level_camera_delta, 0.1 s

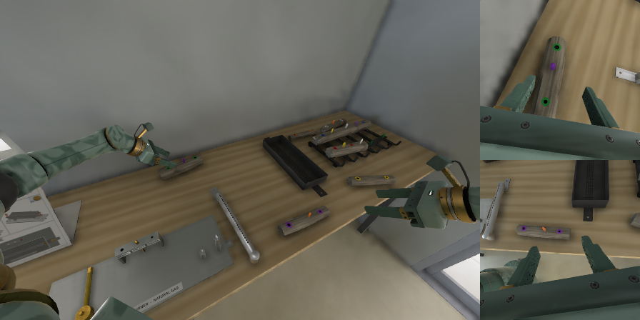R 357 383 269, -46 71 53, 75 0 66, 66. L -291 473 543, 55 74 38, 56 0 -83, 76. Base. Head 20 41. Camera 576, 0 66 75, 100 0 0

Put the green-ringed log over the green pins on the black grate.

R500500500 L516508523 B500500500 E499500
